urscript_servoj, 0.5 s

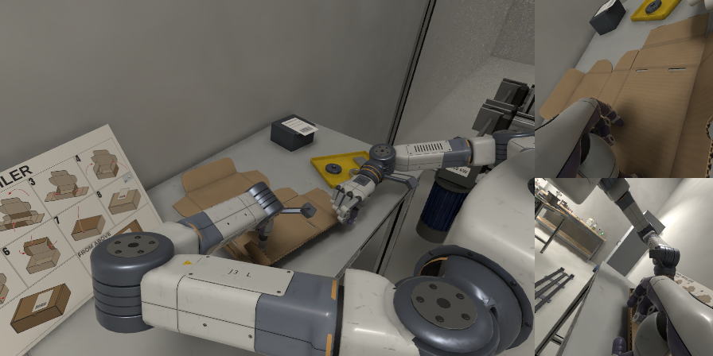R joints 52 63 -76 105 147 -54 -95, 397 -131 54, -9 57 -82, -12 81 58, 28, tips 16 17 106, 16 76 107, 6 44 74, -10 40 66, -22 39 59. L joints 83 36 -104 109 49 -47 51, 516 37 16, 0 0 -100, -77 64 0, 48, tips 14 -3 123, 15 -89 124, 6 -44 74, -10 -40 66, -22 -39 59. Torso joints 688. Base. Camera 32 507 675, 59 -57 -57, -66 -75 7
servoj([0.9074, 1.1042, -1.3188, 1.8411, 2.5648, -0.9378, -1.6546]) # right
rq_move(181) # right
set_thumb([0.016, 0.017, 0.106]) # right
set_index([0.016, 0.076, 0.107]) # right
set_middle([0.006, 0.044, 0.074]) # right
set_ring([-0.010, 0.040, 0.066]) # right
set_little([-0.022, 0.039, 0.059]) # right
servoj([1.4464, 0.6253, -1.8230, 1.9044, 0.8611, -0.8152, 0.8818]) # left
rq_move(127) # left
set_thumb([0.014, -0.003, 0.123]) # left
set_index([0.015, -0.089, 0.124]) # left
set_middle([0.006, -0.044, 0.074]) # left
set_ring([-0.010, -0.040, 0.066]) # left
set_little([-0.022, -0.039, 0.059]) # left
set_torso([0.688])
set_base([0.000, 0.000, 0.0000])

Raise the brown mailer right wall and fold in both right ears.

servoj([0.9754, 0.9844, -1.3032, 1.6514, 2.5652, -0.9732, -1.6015]) # right
set_thumb([0.016, 0.017, 0.107]) # right
set_index([0.016, 0.077, 0.107]) # right
set_middle([0.006, 0.044, 0.075]) # right
set_ring([-0.010, 0.040, 0.065]) # right
set_little([-0.021, 0.039, 0.059]) # right
servoj([1.4171, 0.6215, -1.8358, 1.8800, 0.8336, -0.7901, 0.8802]) # left
rq_move(166) # left
set_thumb([0.013, -0.015, 0.123]) # left
set_index([0.016, -0.087, 0.125]) # left
set_middle([0.006, -0.043, 0.074]) # left
set_little([-0.021, -0.039, 0.060]) # left
set_torso([0.686])
set_base([0.000, 0.000, -0.0001])
